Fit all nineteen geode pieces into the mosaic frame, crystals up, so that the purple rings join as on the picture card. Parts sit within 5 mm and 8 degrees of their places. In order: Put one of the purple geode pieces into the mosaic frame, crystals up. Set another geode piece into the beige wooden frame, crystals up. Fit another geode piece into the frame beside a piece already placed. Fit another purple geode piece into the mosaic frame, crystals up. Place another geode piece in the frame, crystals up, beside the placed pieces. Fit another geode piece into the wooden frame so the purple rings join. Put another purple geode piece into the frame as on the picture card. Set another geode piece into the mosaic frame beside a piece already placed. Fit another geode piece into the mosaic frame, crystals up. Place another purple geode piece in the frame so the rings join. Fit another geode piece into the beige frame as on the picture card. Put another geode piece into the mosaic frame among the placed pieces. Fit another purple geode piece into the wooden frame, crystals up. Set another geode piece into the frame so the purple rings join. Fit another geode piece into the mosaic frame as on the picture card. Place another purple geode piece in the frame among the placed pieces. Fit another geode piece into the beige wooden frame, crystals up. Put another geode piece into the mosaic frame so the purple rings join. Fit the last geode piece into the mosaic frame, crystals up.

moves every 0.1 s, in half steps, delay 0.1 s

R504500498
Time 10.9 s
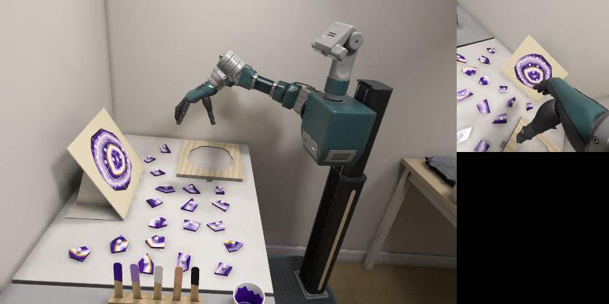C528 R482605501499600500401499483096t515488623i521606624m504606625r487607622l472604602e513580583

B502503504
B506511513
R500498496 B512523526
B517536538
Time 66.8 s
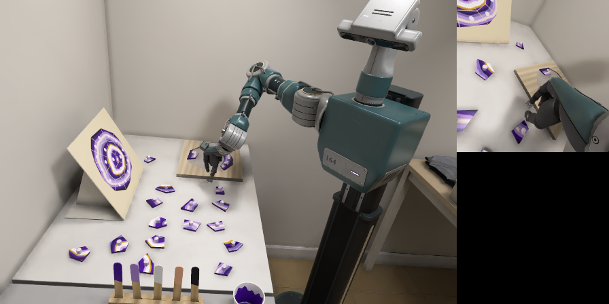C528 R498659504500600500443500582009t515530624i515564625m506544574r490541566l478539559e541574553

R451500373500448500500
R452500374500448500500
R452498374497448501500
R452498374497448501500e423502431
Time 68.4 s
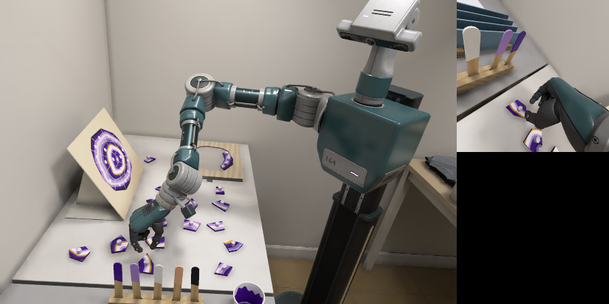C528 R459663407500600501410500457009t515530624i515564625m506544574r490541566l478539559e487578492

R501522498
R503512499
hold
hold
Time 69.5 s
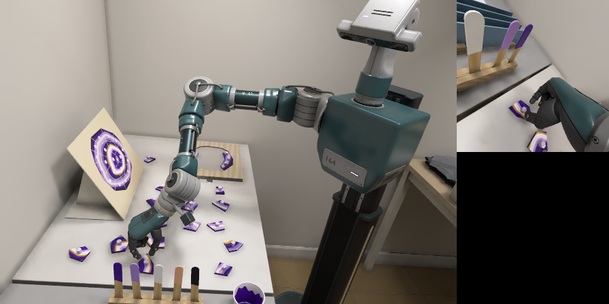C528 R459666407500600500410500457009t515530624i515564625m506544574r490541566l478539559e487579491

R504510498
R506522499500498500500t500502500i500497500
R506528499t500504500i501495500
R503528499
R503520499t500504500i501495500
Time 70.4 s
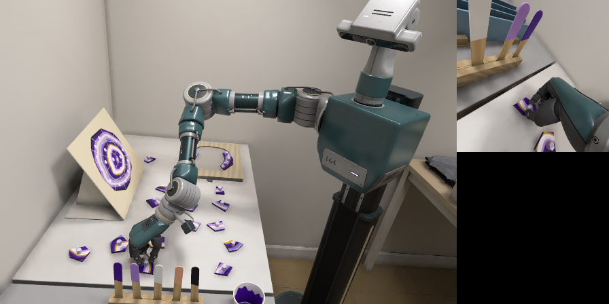C528 R460673407500600500410500456002t515534624i516558626m506544574r490541566l478539559e487583489

Ri502489496m500500497
R503498499t501512496i502489496m500500497r500500497
R503480499m500500497r500500497l500500498
R502456501m500500497l500500498e500472512
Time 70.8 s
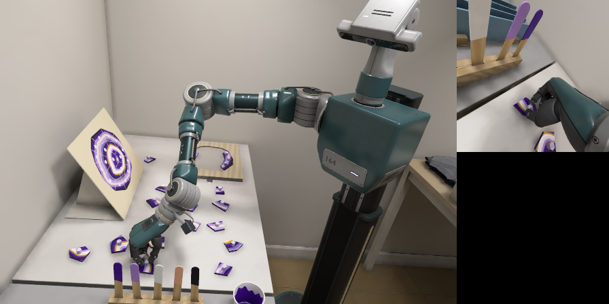C528 R460673407500600501410500456001t515535624i517557625m506544570r490540562l479539556e487582489

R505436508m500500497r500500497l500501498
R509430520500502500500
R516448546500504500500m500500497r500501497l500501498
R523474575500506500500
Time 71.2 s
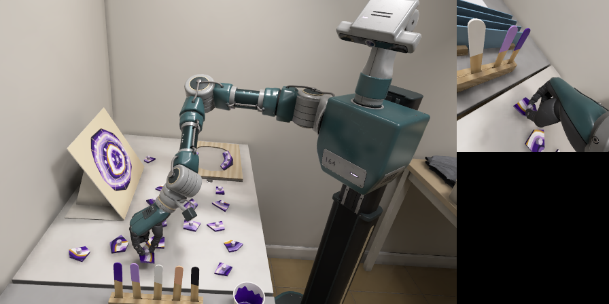C528 R461660410500600500410500457001t515535624i517557625m506544567r490540559l479540554e488576497

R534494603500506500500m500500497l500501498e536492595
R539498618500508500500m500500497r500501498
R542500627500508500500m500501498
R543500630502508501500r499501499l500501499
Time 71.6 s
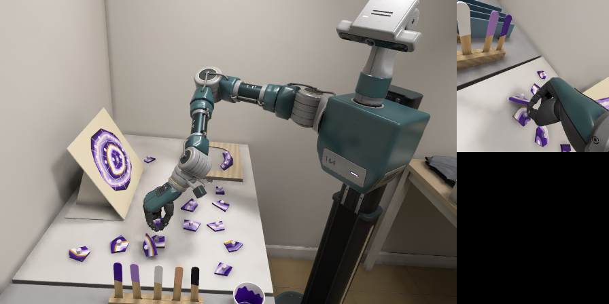C528 R466658428500600500408500461000t516541622i517552623m506544564r490541557l478541552e495575513

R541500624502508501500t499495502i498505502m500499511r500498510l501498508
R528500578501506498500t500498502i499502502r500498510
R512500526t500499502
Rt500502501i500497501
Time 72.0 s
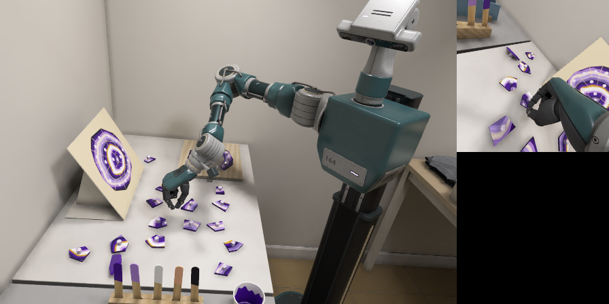C528 R474659453500600499406500467000t515538624i516555625m507543573r490540565l479539558e511576535

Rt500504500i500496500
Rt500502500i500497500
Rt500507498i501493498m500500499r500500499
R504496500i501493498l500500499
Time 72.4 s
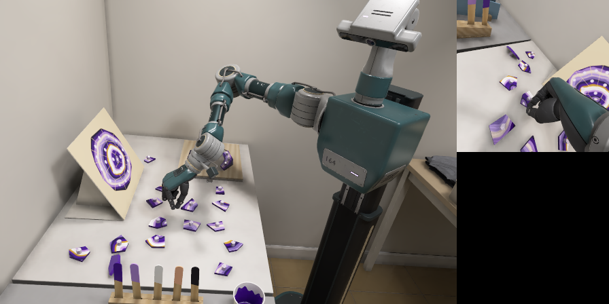C528 R474659452500600500406500466000t515540625i516552626m506543574r490540566l479539559e511576535

R503490499t500502499i500499499
R503478499t500494500i499508500m500500501r500500501l500499500
R503458499t500490500i498513500
R503438499i498514501l500500501
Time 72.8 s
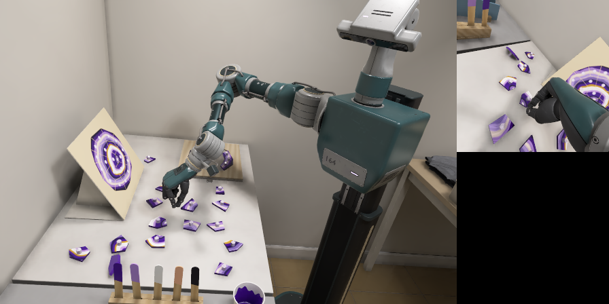C528 R474656452500600500406500466000t515538624i516554626m506543574r490540566l479539559e513576536

R503426499i499508500
R503428499
R503446499
R502466501
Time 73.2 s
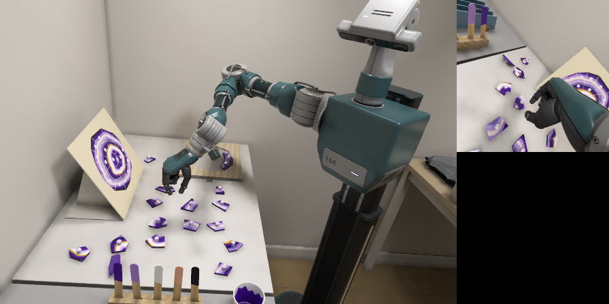C528 R474642452500600500406500466009t515530624i515564626m507544574r490540566l479539560e516575539

R503484499
hold
hold
hold
hold
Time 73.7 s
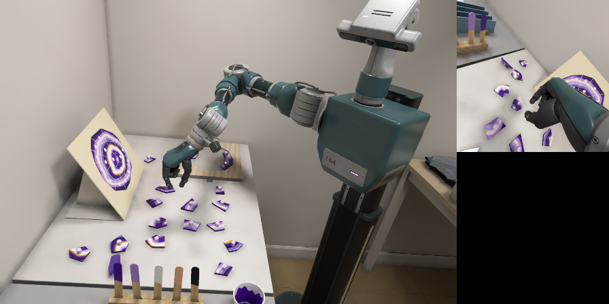C528 R474639452500600500406500466009t515530624i515564626m507544574r490540566l479539560e517575540

hold
R502498497
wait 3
R499500494500498500500
R493500488500494500500
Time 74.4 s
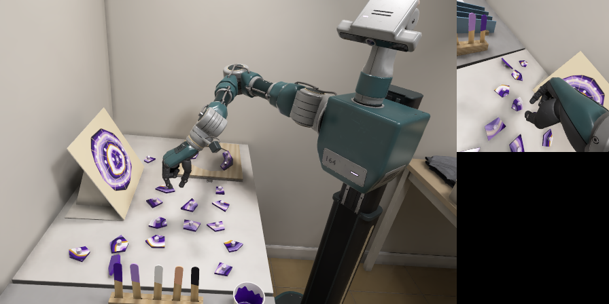C528 R474639452500600500406500466009t515530624i515564626m507544574r490540566l479539560e516575539

R481502471500484500500
R468504453500472500500
R452510434500462500500
R439516421499454502500
